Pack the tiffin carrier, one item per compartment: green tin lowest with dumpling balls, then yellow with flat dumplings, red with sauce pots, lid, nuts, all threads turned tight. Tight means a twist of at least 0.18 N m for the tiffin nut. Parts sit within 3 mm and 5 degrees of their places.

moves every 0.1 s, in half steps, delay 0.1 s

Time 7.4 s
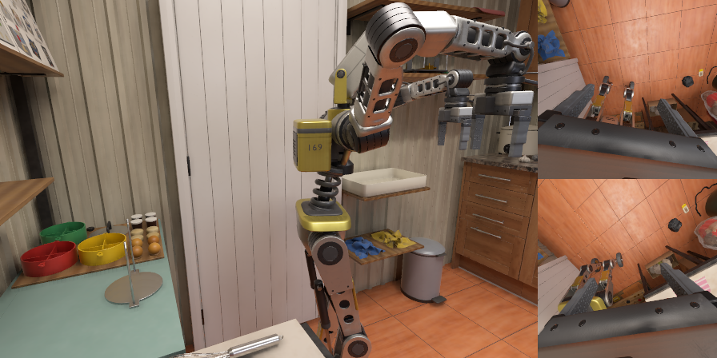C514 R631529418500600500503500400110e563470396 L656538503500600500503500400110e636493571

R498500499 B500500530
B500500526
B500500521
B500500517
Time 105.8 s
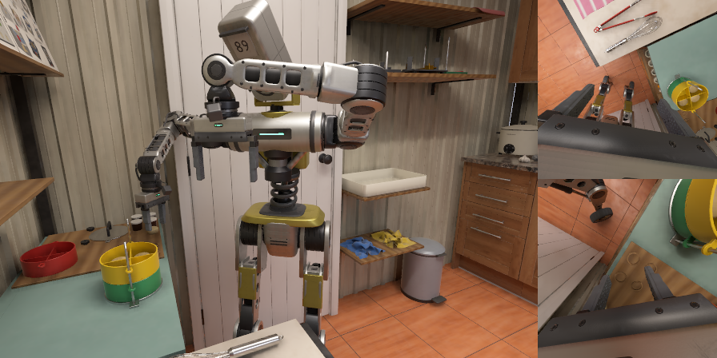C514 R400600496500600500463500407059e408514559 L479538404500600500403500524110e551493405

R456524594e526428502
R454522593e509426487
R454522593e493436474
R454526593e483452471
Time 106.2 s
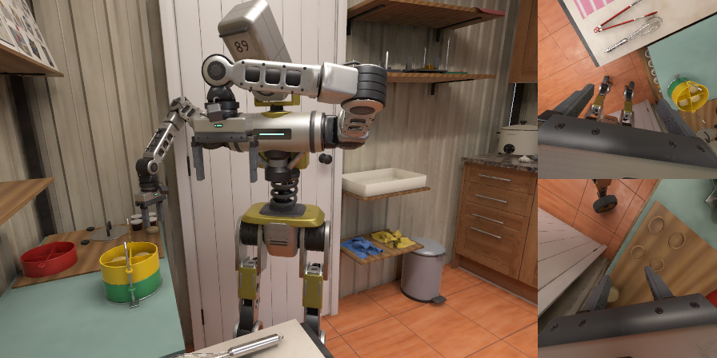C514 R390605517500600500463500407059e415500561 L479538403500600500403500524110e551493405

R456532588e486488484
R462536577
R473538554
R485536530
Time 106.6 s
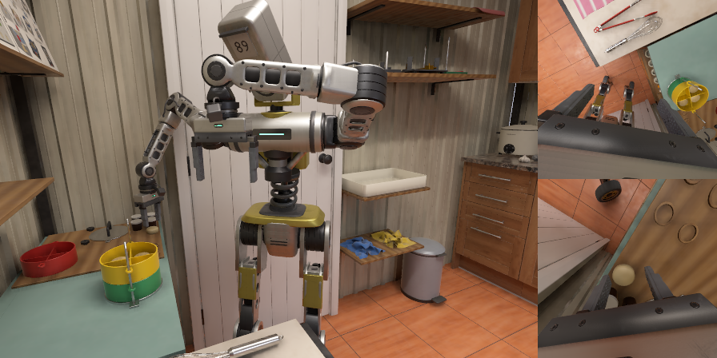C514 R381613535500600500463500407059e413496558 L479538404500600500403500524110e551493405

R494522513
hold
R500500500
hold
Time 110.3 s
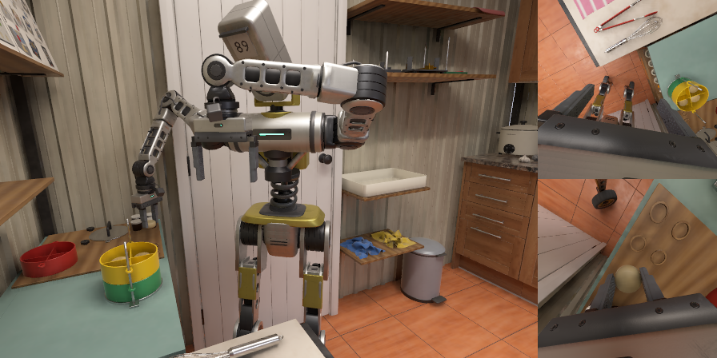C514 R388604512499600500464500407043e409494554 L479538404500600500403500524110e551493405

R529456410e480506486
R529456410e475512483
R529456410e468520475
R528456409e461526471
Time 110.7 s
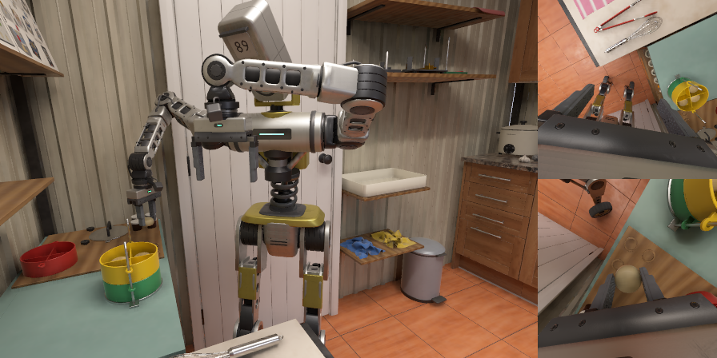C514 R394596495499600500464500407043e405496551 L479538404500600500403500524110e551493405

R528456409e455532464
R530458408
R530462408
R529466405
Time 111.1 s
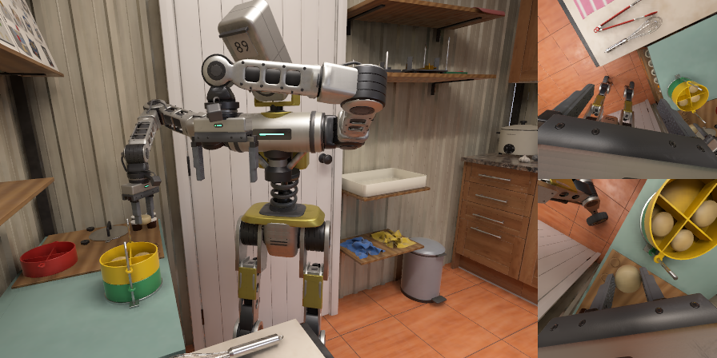C514 R400586475499600500464500407043e395502543 L479538404500600500403500524110e551493405

R530474403
R531480402
R531494402
R530510403
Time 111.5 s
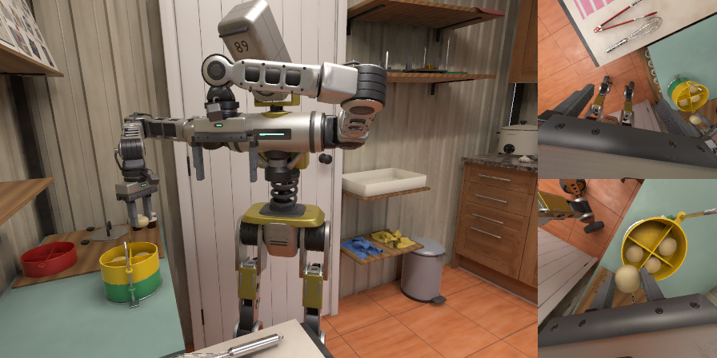C514 R407581454500600500464500407043e384514524 L479538404500600500403500524110e551493405

R525536419
R520556438
R512558466
R504548487
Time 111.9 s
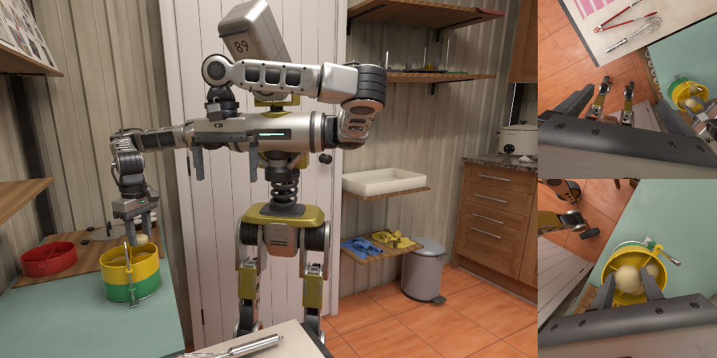C514 R413590438500600500464500407043e380527503 L479538403500600500403500524110e551493405

R501528498
hold
hold
hold
hold
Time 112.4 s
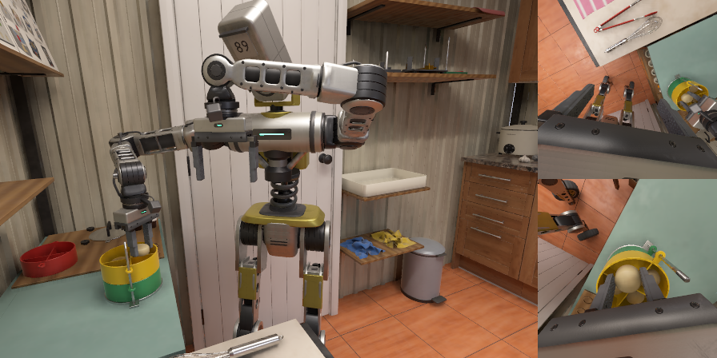C514 R413595437500600500464500407043e381530501 L479538404500600500403500524110e551493405

R500514500500502500500
R500530500
R500540500
R500542500
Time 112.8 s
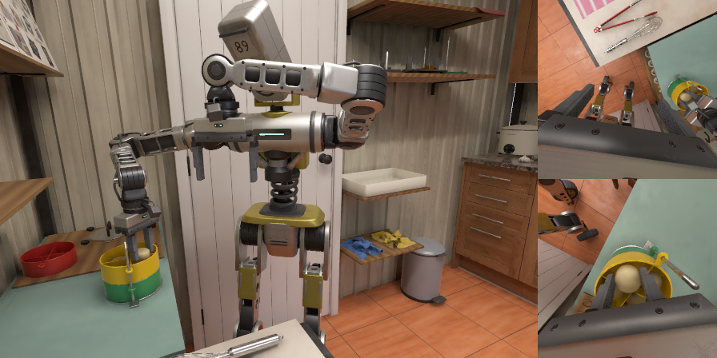C514 R413600437500600500463500407043e381532500 L479538404500600500403500524110e551493405

R500540500e500506496
R500534500e500504496
R500524500e500502496
R501516503e501504498
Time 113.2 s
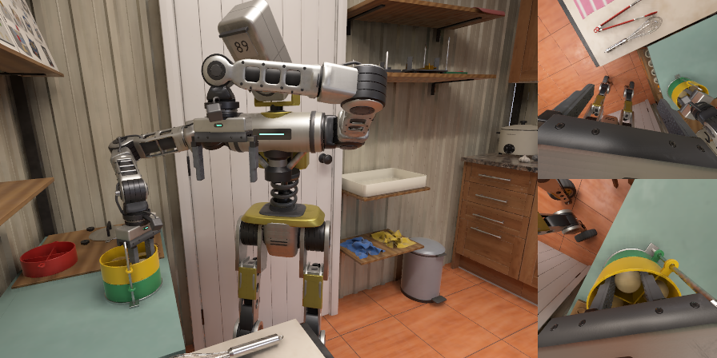C514 R413608437500600500463500407043e381533499 L479538404500600500403500524110e551493405

R500506500
R500502500500500500506
hold
hold
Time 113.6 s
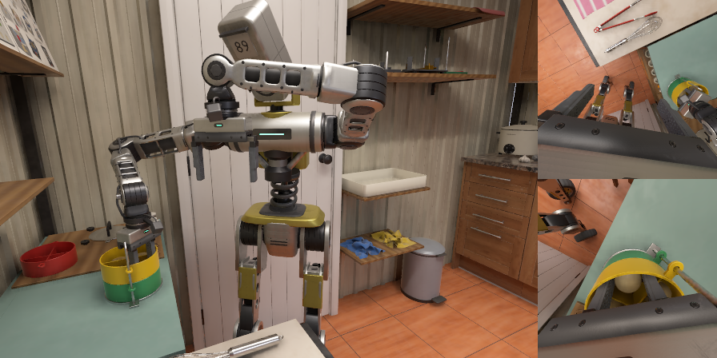C514 R413609437500600500463500407049e381533499 L479538404500600500403500524110e551493405

R500500500
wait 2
R500476500
R500450500
R498434504
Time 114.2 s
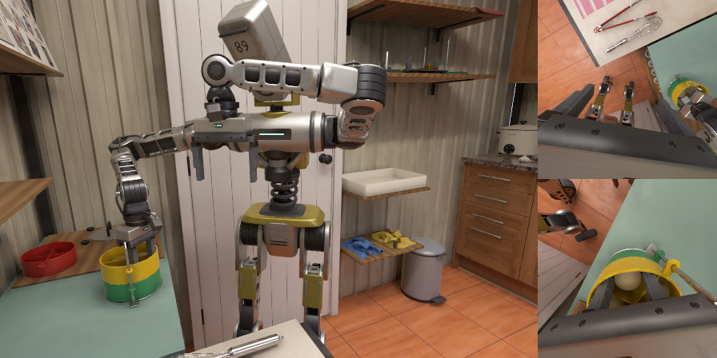C514 R413605437500600500463500407049e381533499 L479538403500600500403500524110e551493405

R497432514500498500481
R493442546501494503500
R488458579501488507500
R484480599501482512500
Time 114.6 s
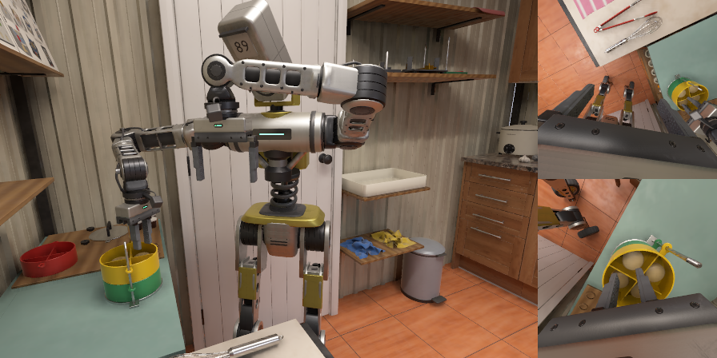C514 R411592444498600500466499406030e380527506 L479538403500600500403500524110e551493405

R480498604501480512500
R472508602501478512500
R458510598501478512500e546426592
R439512586500476513500e552434579
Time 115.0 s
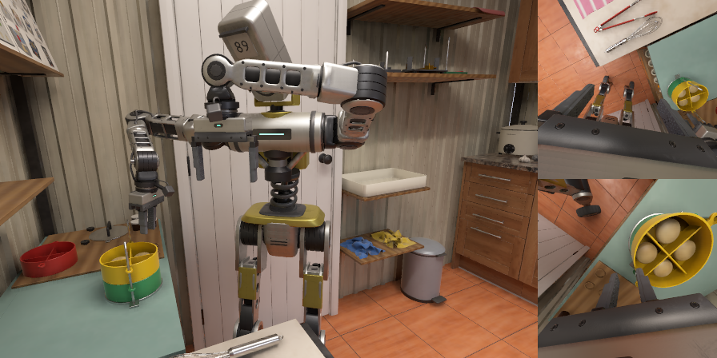C514 R406591466489599499481497402030e385512526 L479538404500600500403500524110e551493405

R421514568500476513500
R405516547500476513500
R397516527500478513500
R392514511500480513500
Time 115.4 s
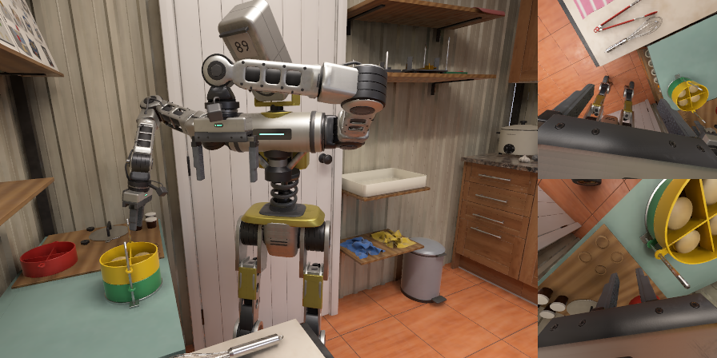C514 R388594479480598495499495400030e394499540 L479538404500600500403500524110e551493405

R390514501501480512500e493508492
R391514495501480512500
R390514492501482512500
R389514494501482512500
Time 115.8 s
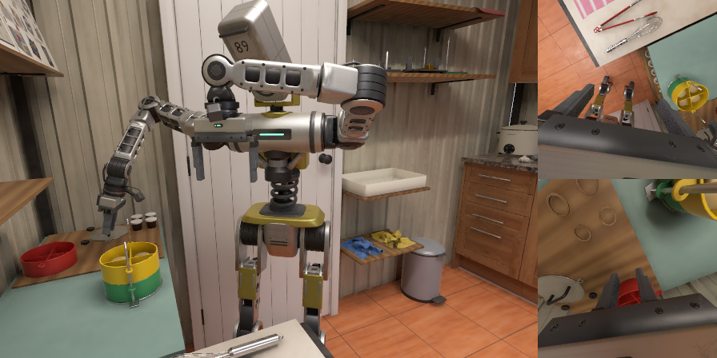C514 R361598479471595492516497401030e392500537 L479538404500600500403500524110e551493405

R392514493499480511500
R392514493498480513500
R392516493500480513500
R396522493500480513500
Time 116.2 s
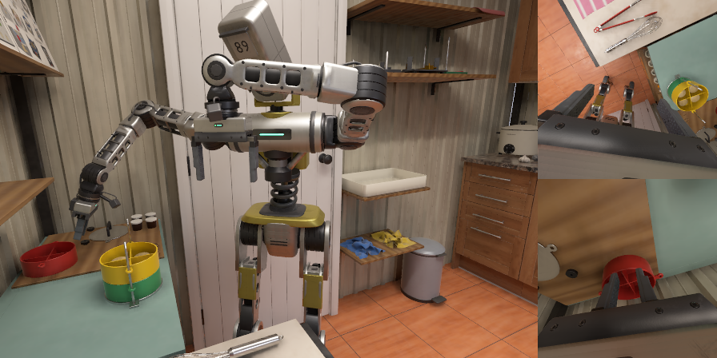C514 R337601477465593487531498405030e388505531 L479538404500600500403500524110e551493405

R408528492499482511500
R436534495499490506500
R465534498
R487522500
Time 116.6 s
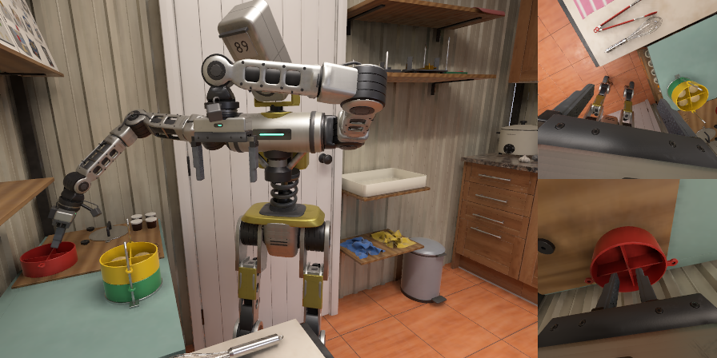C514 R323607476462591483539500408030e385512526 L479538404500600500403500524110e551493405

R496508500
hold
hold
hold
R502514496502498501500
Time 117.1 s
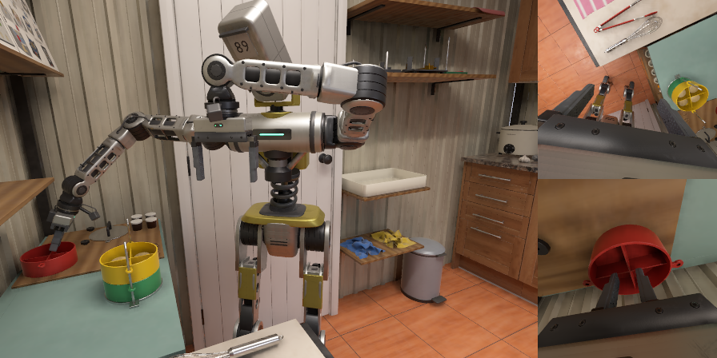C514 R322609476461591483539500408030e384514524 L479538404500600500403500524110e551493405

R503528495
R503536495
R501534498
R502532501
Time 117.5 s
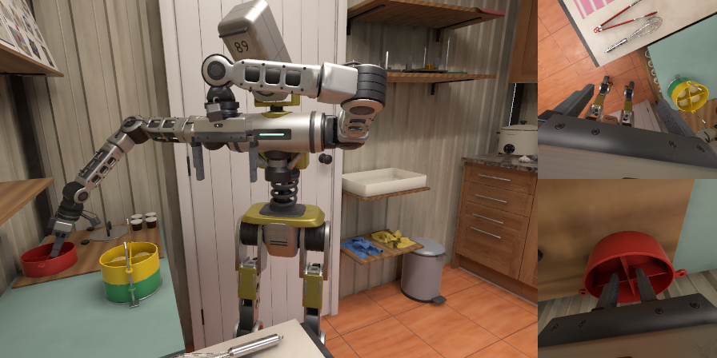C514 R322615475461591484540500408030e383517521 L479538404500600500403500524110e551493405

R500528500
R500518500
hold
hold
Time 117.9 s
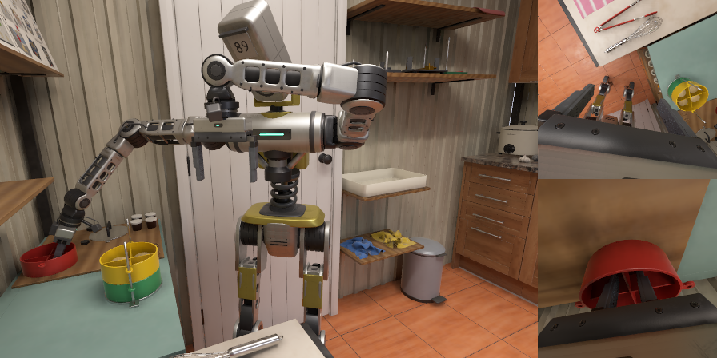C514 R322620476461591484540501408030e382520519 L479538404500600500403500524110e551493405

R500500500500500500470
hold
hold
hold
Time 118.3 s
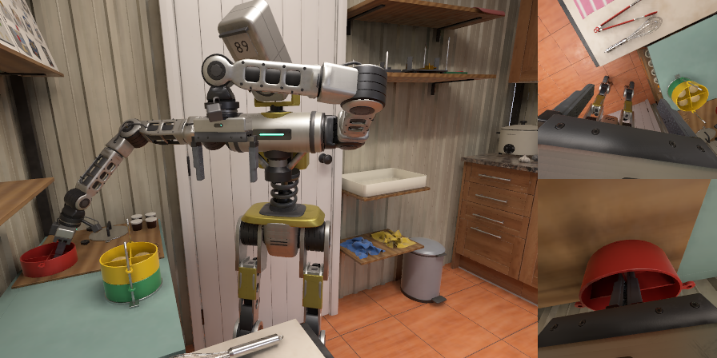C514 R322620476461591484540500408002e382520519 L479538404500600500403500524110e551493405

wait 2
R500474500
R502446501
R507418499
R520406496e521454548
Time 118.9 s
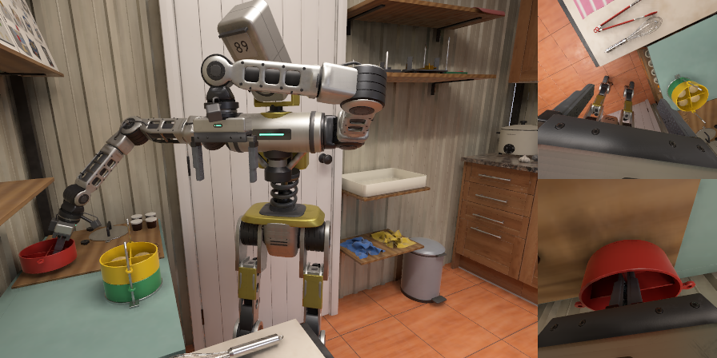C514 R322612476461591484540501408003e384514523 L479538404500600500403500524110e551493405

R538404496
R555410494
R572424489
R585438486
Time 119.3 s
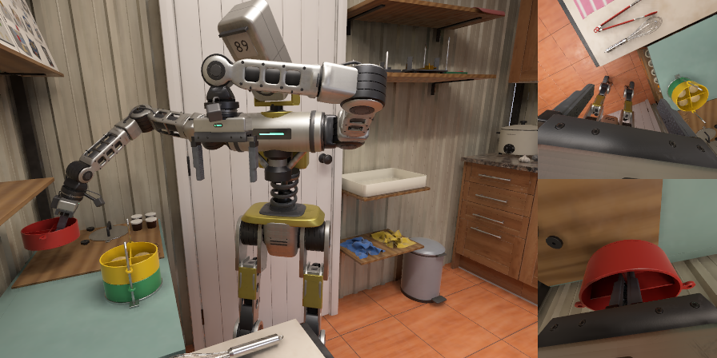C514 R330595475461591484539501408003e388506532 L479538404500600500403500524110e551493405

R592448485
R595454485e528474529
R595456480e523482525
R594454473e517486515
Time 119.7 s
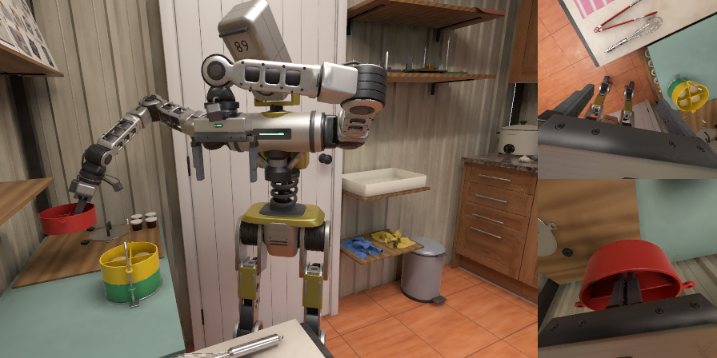C514 R349582472461591484540501408003e395498539 L479538404500600500403500524110e551493405

R593454466e508494506
R589456460
R586456453
R583456450
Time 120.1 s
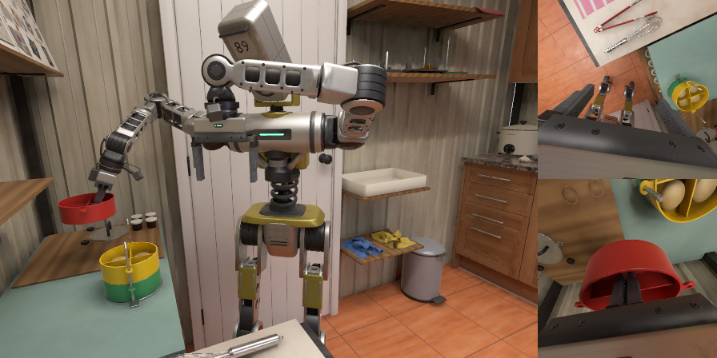C514 R369572466461591484539501408003e397496541 L479538404500600500403500524110e551493405

R581456444
R579458439
R578470434
R575488435
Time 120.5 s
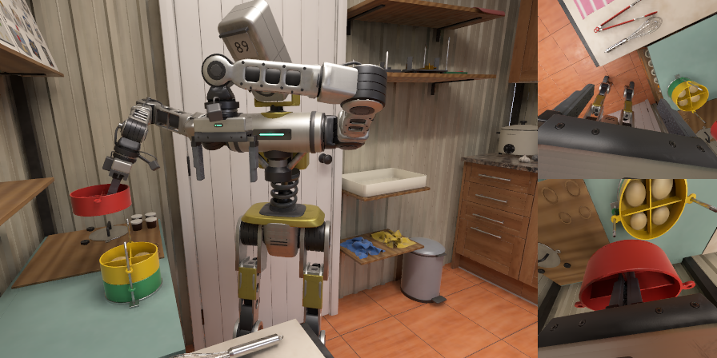C514 R387563454461591484539501408003e389503532 L479538404500600500403500524110e551493405

R562528446
R546568462
R525590481
R510592494
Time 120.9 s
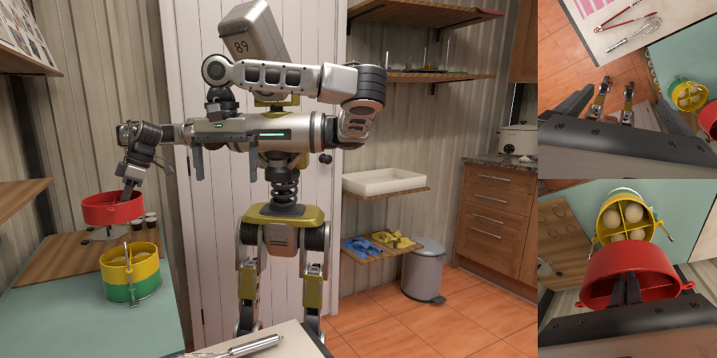C514 R400568443461591484539501408003e381523511 L479538403500600500403500524110e551493405

R503574499
R500550500
R499524502
hold
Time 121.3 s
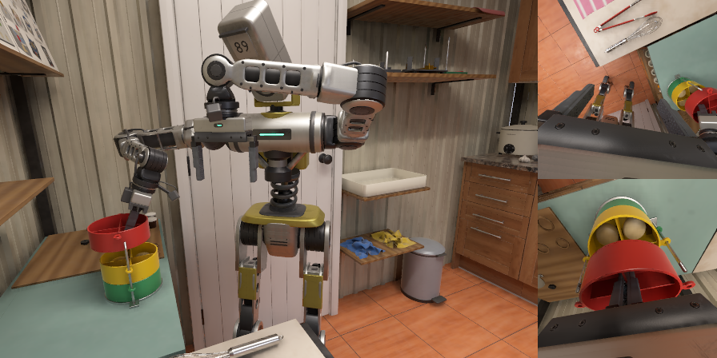C514 R402585442461591484539501408003e381528509 L479538404500600500403500524110e551493405

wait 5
R500500500
hold
hold
hold
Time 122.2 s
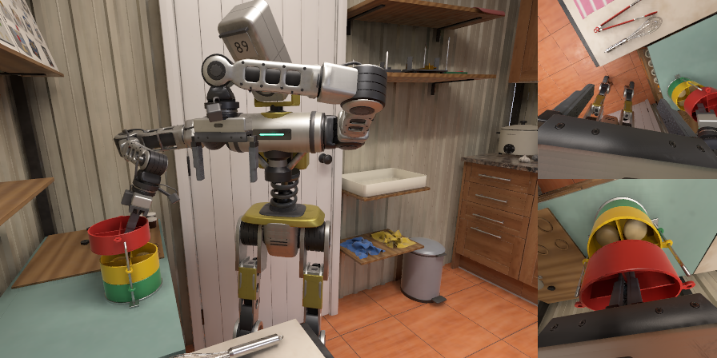C514 R402585442461591484540500408003e381528509 L479538404500600500403500524110e551493405

R513500504500502500500
R524500510
R519502507
R507504504
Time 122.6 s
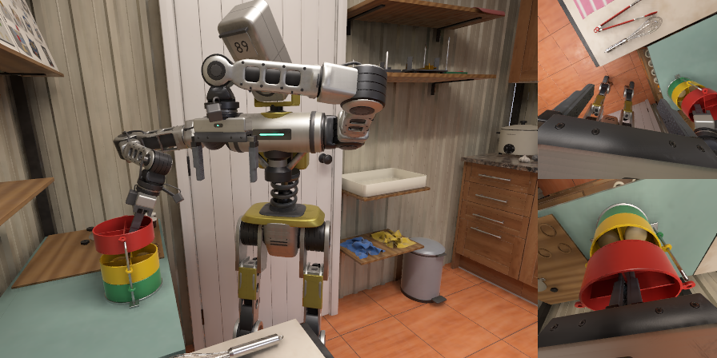C514 R405586443461591484539500408003e381530508 L479538404500600500403500524110e551493405

R502508501
R502512501
R500516500
R500518500
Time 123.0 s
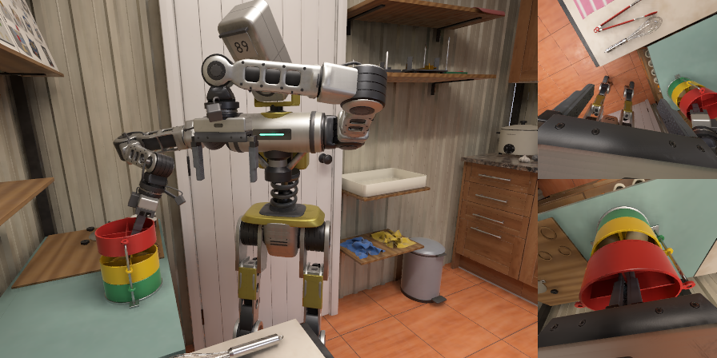C514 R405588444461591484539501408003e381531508 L479538404500600500403500524110e551493405

R500516500e499498497
R502512501
R500508500
R500508500
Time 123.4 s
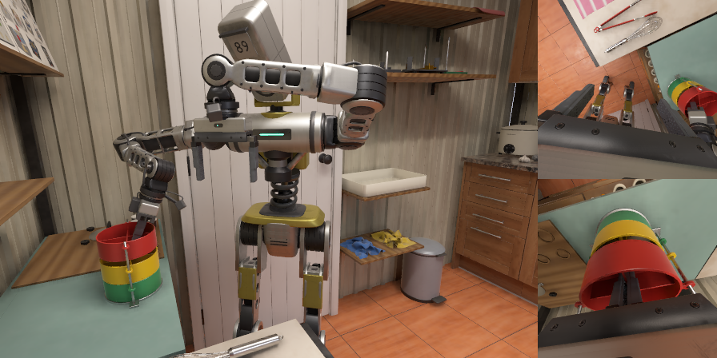C514 R405591444461591484539501408003e381531507 L479538404500600500403500524110e551493405

hold
hold
hold
R500504500497500501500
R500508500
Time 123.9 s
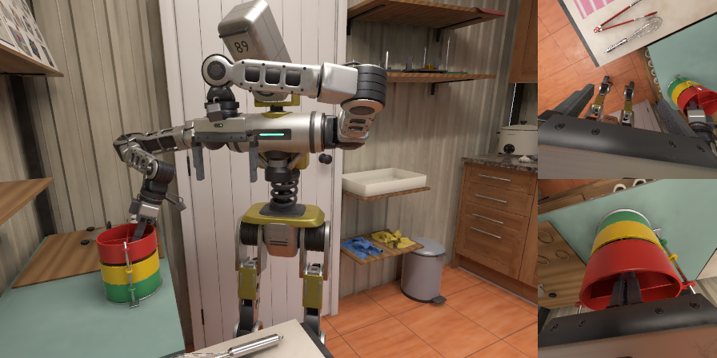C514 R405592444461591484539500408003e381531507 L479538404500600500403500524110e551493405

R500510500
R502510501
R502506501
R500502500500502500517
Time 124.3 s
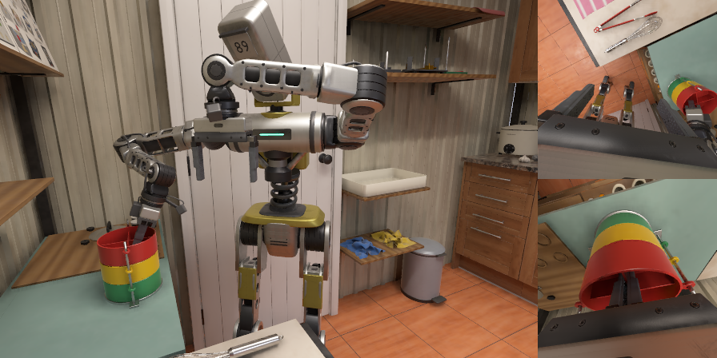C514 R405594444461591483539500408003e381532507 L479538404500600500403500524110e551493405

hold
hold
hold
hold
hold
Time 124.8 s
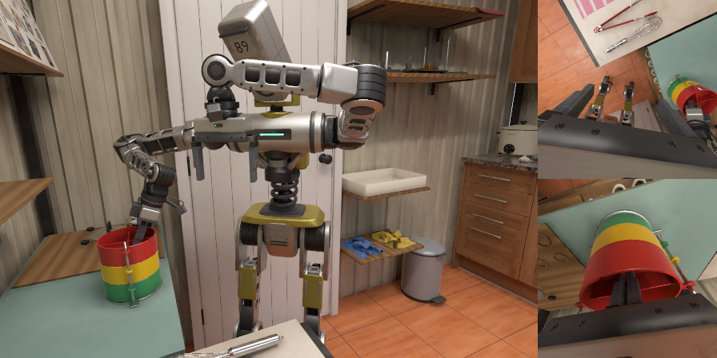C514 R405594444461591484538500408003e381532507 L479538404500600500403500524110e551493405

hold
hold
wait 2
R500476500
R500452500501500498500
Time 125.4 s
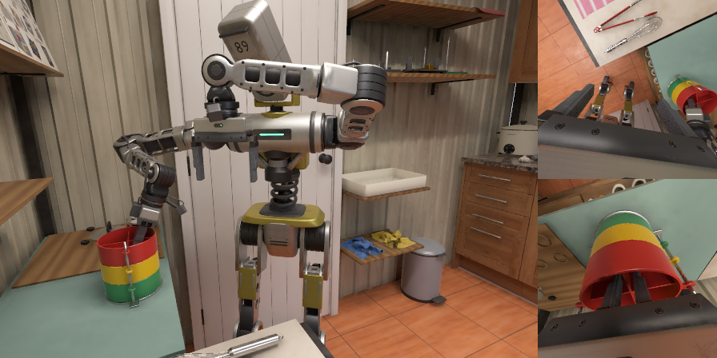C514 R405594444461591484538500407020e381532507 L479538404500600500403500524110e551493405

R502440501504500493500
R502440505507500486500
R497442523512502470500
R490446542515506461538
